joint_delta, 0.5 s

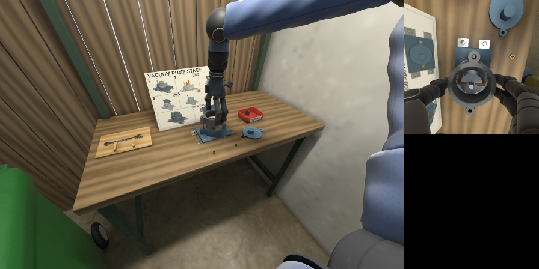R joints 133 36 -124 112 -71 29 -30, 707 -209 109, 0 2 -100, -98 -17 0, 90, tips 0 -57 177, 15 55 178, -15 55 178. Torso joints 497. Base. Head -13 39. Camera 140 -24 473, 76 -17 -63, -22 -98 0

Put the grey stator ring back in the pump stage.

R496500494504509493504485t500524497i500480498m500480498 B500500500
